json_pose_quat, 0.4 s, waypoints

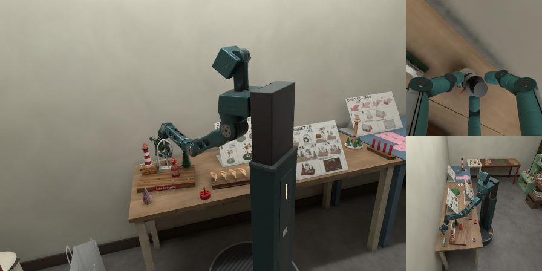R 723 -76 79, 28 -39 -88, -44 -86 24, 37, tips 0 -27 152, 23 13 152, -24 14 152. Base. Camera -535 863 783, 64 -68 -36, -75 -65 -10
{"arm": {"position": [0.723, -0.076, 0.079], "rotation": [0.165, 0.947, -0.202, 0.185], "gripper": 0.037, "thumb": [0.000, -0.027, 0.152], "index": [0.023, 0.013, 0.152], "middle": [-0.024, 0.014, 0.152]}, "base": [0.000, 0.000, 0.000]}

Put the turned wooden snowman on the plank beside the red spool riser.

{"arm": {"gripper": 0.023, "thumb": [0.000, -0.019, 0.153], "index": [0.016, 0.009, 0.153], "middle": [-0.017, 0.010, 0.153]}}
